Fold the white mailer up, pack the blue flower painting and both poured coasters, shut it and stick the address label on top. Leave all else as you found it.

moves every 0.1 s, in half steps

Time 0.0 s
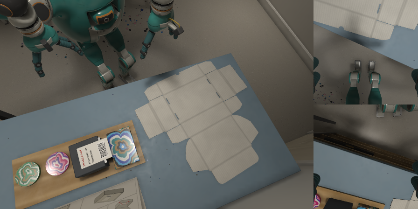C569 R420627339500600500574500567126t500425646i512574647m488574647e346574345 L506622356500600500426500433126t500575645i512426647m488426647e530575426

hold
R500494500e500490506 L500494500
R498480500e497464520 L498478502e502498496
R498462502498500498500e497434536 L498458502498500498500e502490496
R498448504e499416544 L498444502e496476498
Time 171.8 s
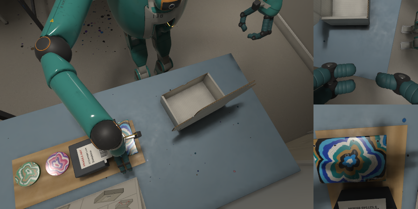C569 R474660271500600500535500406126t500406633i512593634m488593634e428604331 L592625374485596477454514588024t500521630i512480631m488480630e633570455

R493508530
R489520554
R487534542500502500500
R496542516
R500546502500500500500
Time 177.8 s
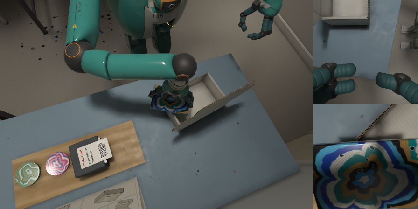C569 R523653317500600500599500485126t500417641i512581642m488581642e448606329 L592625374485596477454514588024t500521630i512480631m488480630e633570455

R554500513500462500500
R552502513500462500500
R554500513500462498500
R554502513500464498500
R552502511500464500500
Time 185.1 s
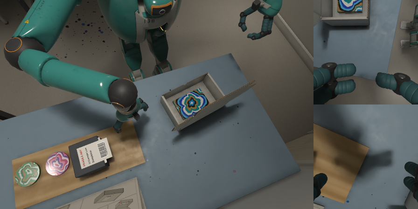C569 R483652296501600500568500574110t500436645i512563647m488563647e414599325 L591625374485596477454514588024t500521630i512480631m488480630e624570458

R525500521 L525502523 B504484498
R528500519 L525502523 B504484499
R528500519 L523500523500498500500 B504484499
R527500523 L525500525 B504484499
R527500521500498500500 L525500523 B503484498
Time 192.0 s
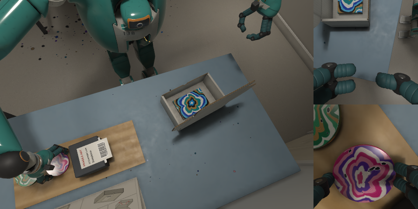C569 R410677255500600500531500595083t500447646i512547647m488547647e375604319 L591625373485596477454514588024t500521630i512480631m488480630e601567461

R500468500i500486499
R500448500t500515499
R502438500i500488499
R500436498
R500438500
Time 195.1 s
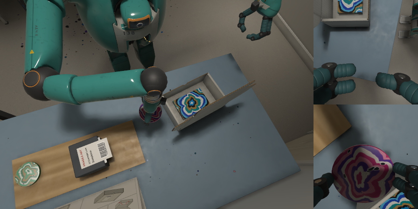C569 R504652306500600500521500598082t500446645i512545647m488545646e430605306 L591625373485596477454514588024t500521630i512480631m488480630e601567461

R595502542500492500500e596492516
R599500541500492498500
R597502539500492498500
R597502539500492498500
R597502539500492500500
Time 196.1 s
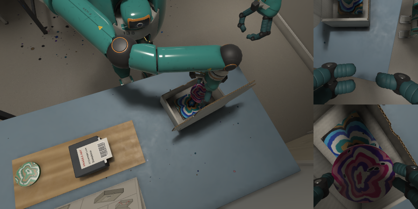C569 R554654327500600500507500600082t500446645i512545647m488545646e481600332 L591625373485596477454514588024t500521630i512480631m488480630e601567461

R534564509
R514572500
R502558496
R500540498
R500528498
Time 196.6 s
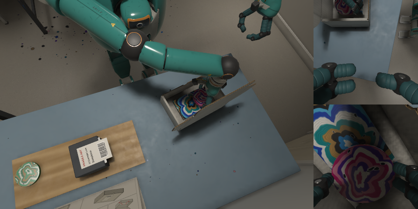C569 R560671328500600500506500600082t500446645i512545647m488545646e487606341 L591625373485596477454514588024t500521630i512480631m488480630e601567461

R500524500
R500514500
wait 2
Rt500508501i500494500m500494500
Rt500499500i500499500m500499500
R500502500t500498500i500501500m500502500
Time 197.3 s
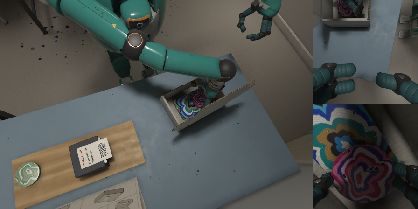C569 R560674328500600500506500600084t500444645i512545647m488546646e487608342 L591625373485596477454514588024t500521630i512480631m488480630e601567461

Rt500498500i500503500m500503500
Rt500497500i500505500m500504500
Ri500507500m500506500
Rt500501500i500508500
Rt500503500i500508500
Rt500504500i500506500
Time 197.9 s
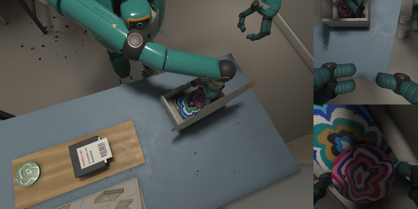C569 R560674328500600500506500600092t500444645i512553646m488552646e487608342 L591625373485596477454514588024t500521630i512480631m488480630e601567461

Ri500505500
R500492500
R500478500t500502500i500501500
R502450500t500502500i500498500
R502422500t500501500i500497500
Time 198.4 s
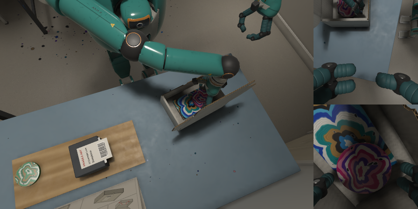C569 R561666328500600500506500600090t500446645i512555646m488553646e486606340 L591625373485596477454514588024t500521630i512480631m488480630e601567461

R484416494i500497500e481456461
R456430483500502502500e454470437
R429454472500506502500e430492420
R411480466502508500500e412510418
R401494461500508500500e404516423
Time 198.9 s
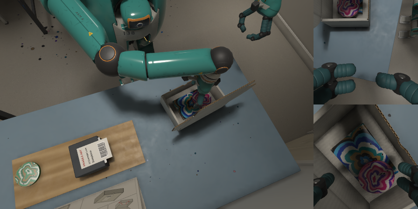C569 R547653323500600500510500600089t500446645i512553646m488553646e472600323 L591625373485596477454514588024t500521630i512480631m488480630e601567461

R397498461500510502500e402516435
R399500463502510502500e403514445
R401496463502508500500
R399498463500508500500
R399496461500508502500
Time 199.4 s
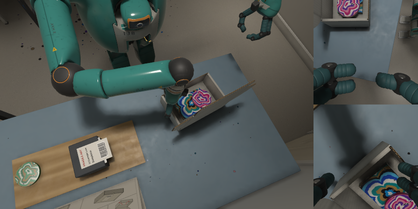C569 R517652311501600499519501598089t500446645i512553646m488553646e444604309 L591625373485596477454514588024t500521630i512480631m488480630e601567461

R401498461502508502500
R401498459502508502500
R401500455500506502500
R403500453500504500500
R403500453500504500500
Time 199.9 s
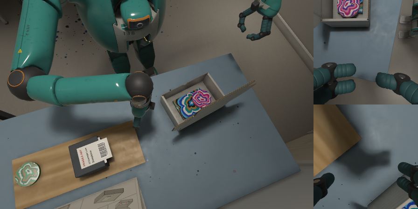C569 R490652300501600500525500597089t500446645i512553646m488553646e418604305 L591625373485596477454514588024t500521630i512480631m488480630e601567461

R405500454500504500500
R403500451502504502500
R405500452502504502500
R405500452500504500500
R405502452500504500500
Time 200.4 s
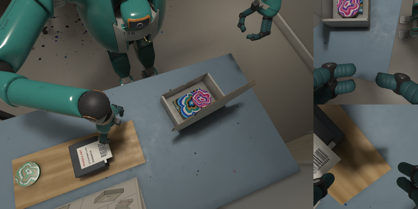C569 R464652286500600500528500596089t500446645i512553646m488553646e395601309 L591625373485596477454514588024t500521630i512480631m488480630e601567461

R403502451500504500500e431476526
R405500452500504500500e437474526
R403498451500504502500
R405502454500504502500
R405498452500504500500
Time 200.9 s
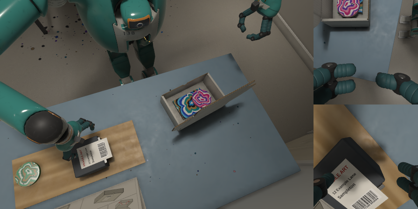C569 R438652273500600500532500595089t500446645i512553646m488553646e378595316 L591625373485596477454514588024t500521630i512480631m488480630e601567461

R405500452500504500500
R405500452500504500500
R403500451500504500500
R403502451500504500500
R405500452498504500500
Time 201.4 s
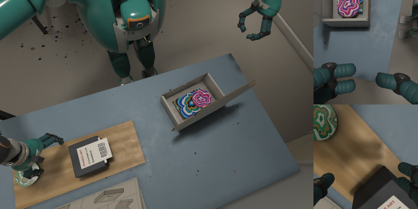C569 R412653259500600501535499593089t500446645i512553646m488553646e371593321 L591625373485596477454514588024t500521630i512480631m488480630e601567461

R403500451498504502500
R405500452500504502500
R407500454500504500500
R407500452498504500500
R427500462498504500500
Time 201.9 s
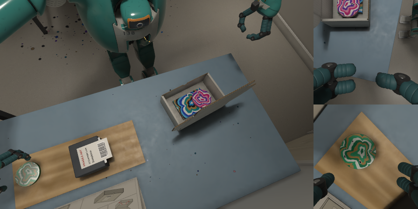C569 R386652246501600500539500592089t500446645i512553646m488553646e372594321 L591625373485596477454514588024t500521630i512480631m488480630e601567461

R464500481
R492500496
R500498500500500502500
hold
hold
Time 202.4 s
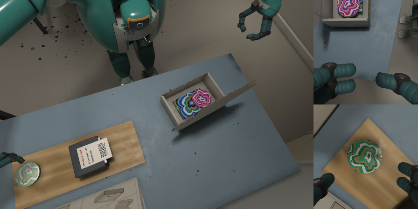C569 R384652245500600500539500592089t500446645i512553646m488553646e374594319 L591625373485596477454514588024t500521630i512480631m488480630e601567461

R500536500t500491500i500508500m500509500e502508500
R498570498t500490500i500510500m500510500e504522498
R498576498t500491500m500509500e508532496
R500568498
R500548498
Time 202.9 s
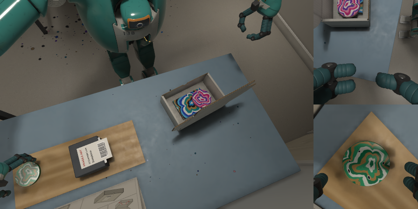C569 R384668244500600500539500592109t500436645i512563647m488562647e375600319 L591625373485596477454514588024t500521630i512480631m488480630e601567461

R500548502
R500542500
R498538500
R498524500
hold
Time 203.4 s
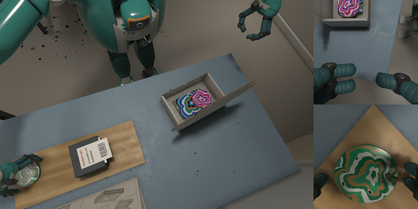C569 R384677245500600500540500592110t500436645i512563647m488563647e377605318 L591625373485596477454514588024t500521630i512480631m488480630e601567461

hold
Rt500506500i500496500m500496500
R500500500t500513500i500488500m500488500
Ri500488500
R502502502t500510500i500488500m500488500
Ri500488500m500488500
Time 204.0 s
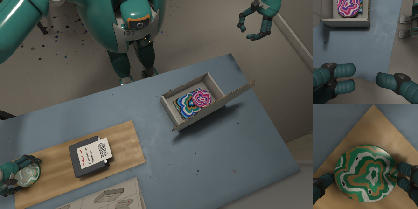C569 R384677245500600500540500592088t500446645i512551647m488552647e377605318 L591625373485596477454514588024t500521630i512480631m488480630e601567461

Rt500505500i500488500m500488500
Rt500496500i500501500m500488500
Rt500499501i500498500m500499500
R500502498t500507501i500495500m500497500
Rt500515501i500490500m500494500
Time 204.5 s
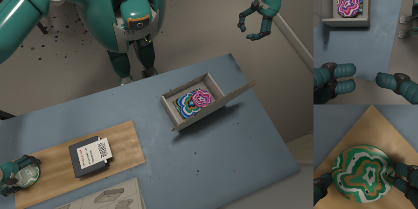C569 R384677245500600500540500592085t500444645i512547647m488546646e377605318 L591625373485596477454514588024t500521630i512480631m488480630e601567461

Ri500490500m500492500
Rt500516499i500486499m500488499
Rm500487499
hold
Ri500486499m500488500
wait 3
R500500500
R500490500
R500478498
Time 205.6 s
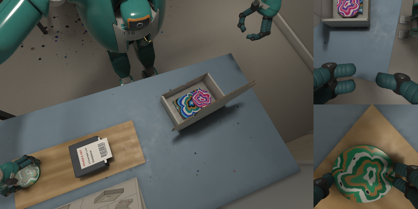C569 R384677245500600500540499592081t500447645i512546646m488545647e377605318 L591625373485596477454514588024t500521630i512480631m488480630e601567461

R500458498
R500444500
R500436500
R500436500
R500436500
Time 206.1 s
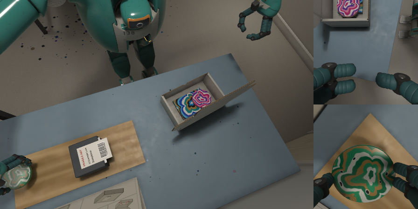C569 R384662245500600500540500592081t500447645i512546646m488545647e374598319 L591625373485596477454514588024t500521630i512480631m488480630e601567461

R500442500
R500464500
hold
hold
hold
hold
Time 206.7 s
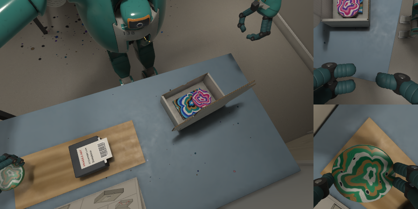C569 R384654245500600500540500592081t500447645i512546646m488545647e374595319 L591625373485596477454514588024t500521630i512480631m488480630e601567461

R500498500
R522498511
R561498532500498500500e478486515
R587498548500496502500
R595498554500496500500
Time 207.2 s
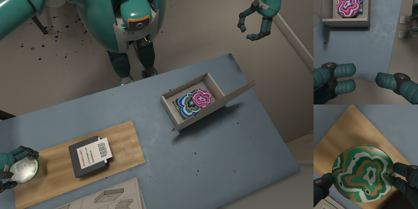C569 R397654252499600500538500593081t500447645i512546646m488545647e370593322 L591625373485596477454514588024t500521630i512480631m488480630e601567461

R595496550500496500500
R595498550500496500500
R597498551500496500500
R595498550502496498500
R595496550502496498500e520504485
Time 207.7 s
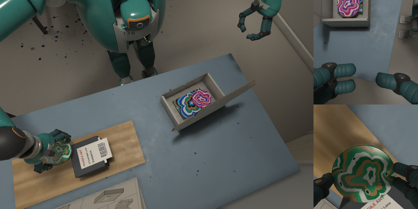C569 R423653266500600500534500594081t500447645i512546646m488545647e371593321 L591625373485596477454514588024t500521630i512480631m488480630e601567461

R597496551500494500500e529506481
R595498550e535512477
R595498550500496498500e541516475
R595500552502496498500e547518473
R595496548500496500500
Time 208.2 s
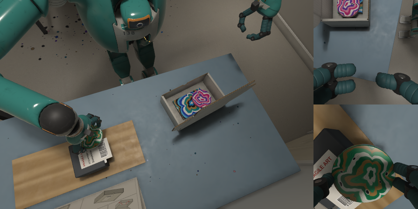C569 R447653279500600500531500595081t500447645i512546646m488545647e381597315 L591625373485596477454514588024t500521630i512480631m488480630e601567461

R595498550500494500500
R597498551
R597496553502496500500
R595498552500496500500
R595498554500494498500
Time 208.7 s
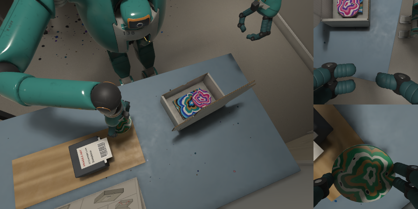C569 R475652295500600500526500596081t500447645i512546646m488545647e399602308 L591625373485596477454514588024t500521630i512480631m488480630e601567461

R593498554500492498500
R593498556500490500500
R593500556500488500500
R597500553500488500500
R599502545500490498500
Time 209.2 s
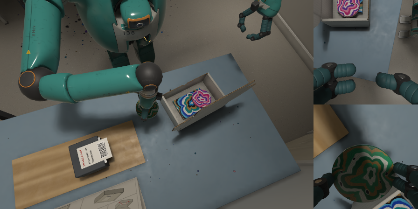C569 R501652310500600500517500599081t500447645i512546646m488545647e424605306 L591625373485596477454514588024t500521630i512480631m488480630e601567461

R601502535500490498500e598494511
R603502525500490500500
R607502521500492500500
R606504519500492498500
R598514515500492498500
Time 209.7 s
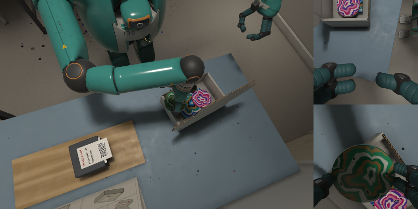C569 R529653316500600500508500600081t500447645i512546646m488545647e452603312 L591625373485596477454514588024t500521630i512480631m488480630e601567461

R586532512500494498500
R560552506500496498500
R528570499
R506568496
R500552498
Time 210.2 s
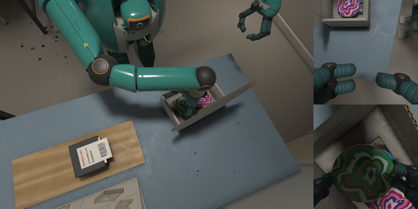C569 R540667317500600501506499600081t500447645i512546646m488545647e465609320 L591625373485596477454514588024t500521630i512480631m488480630e601567461

R500536500
R500530500498500500500
R498522500
hold
hold
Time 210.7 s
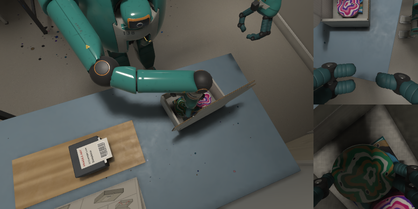C569 R540674317501600500506500600081t500447645i512546646m488545647e465612321 L591625373485596477454514588024t500521630i512480631m488480630e601567461

R500504500t500508500i500493500m500494500
Rt500501500i500500501m500500501
Rt500499500i500502500m500502500
Rt500498500i500503500m500503500
Rt500497500i500504500m500504500
Rt500496500i500504500m500505500
Ri500505500m500506500
Rt500499500i500505500m500506500
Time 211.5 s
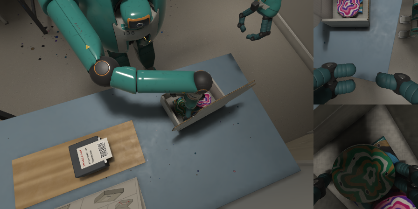C569 R540674317501600500506499600092t500441645i512550647m488550646e465612321 L591625373485596477454514588024t500521630i512480631m488480630e601567461

Rt500501500m500506500
Ri500504500
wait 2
R500498502
R500488502
R500464500
R500436498t500502500i500499500m500499500
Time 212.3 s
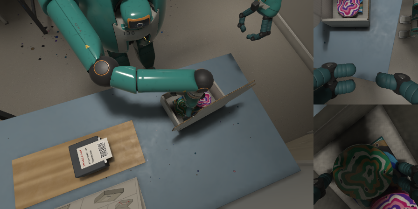C569 R540672317500600500506500600094t500443645i512554647m488554646e465611320 L591625373485596477454514588024t500521630i512480631m488480630e601567461

R500422498
R500416500t500503500e502450490
R500436500
R500468500
hold
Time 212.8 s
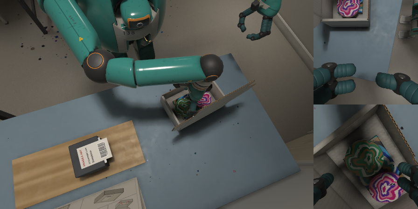C569 R540654317500600500506500600091t500445645i512553647m488553646e465601318 L591625373485596477454514588024t500521630i512480631m488480630e601567461

hold
hold
R490490502500536498500t500508500i500492500m500491500 L500500482502500500500t500509500i500492500m500492500
R478480501498572496500t500511500i500488500m500487500 L501498462
R472476499498586494500t500510500i500488500m500487500 L501498452504500502500t500507500
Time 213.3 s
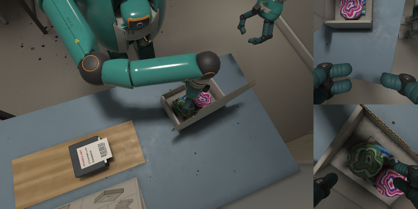C569 R537651317502600499539500592074t500453645i512545647m488544646e462602317 L591625368484596478454513588038t500528630i512474631m488474630e602568457

R472476501500588492500t500507500i500488500m500487500 L503498454
R474476503500588492500t500505500i500495500m500495500 L503498456502500502500
R474476503498588494500t500505500i500495500m500495500 L501498456502500502500i500499500
R474474501498586494500i500496500m500497500e474496487 L501500454504498502500
R474476499500586494500t500505500e472476483 L503500454
